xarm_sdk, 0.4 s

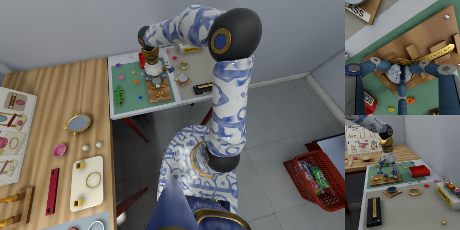R 424 303 19, 0 -1 -100, -77 63 -1, 44, tips 0 -34 135, 20 12 133, -28 16 133. Camera -2 159 579, 39 5 -92, 13 -99 0
arm.set_servo_cartesian([423.9, 303.2, 19.3, -179.5, -0.5, -129.2])
arm.set_gripper_position(261)
arm.move_thumb(0.0, -33.6, 135.1)
arm.move_index(20.1, 11.8, 132.9)
arm.move_middle(-28.2, 16.1, 133.3)

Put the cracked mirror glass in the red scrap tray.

arm.set_servo_cartesian([424.2, 303.4, 19.7, -179.6, -0.5, -129.3])
arm.set_gripper_position(164)
arm.move_thumb(0.0, -29.6, 132.4)
arm.move_index(17.2, 9.9, 130.2)
arm.move_middle(-23.4, 13.2, 130.7)
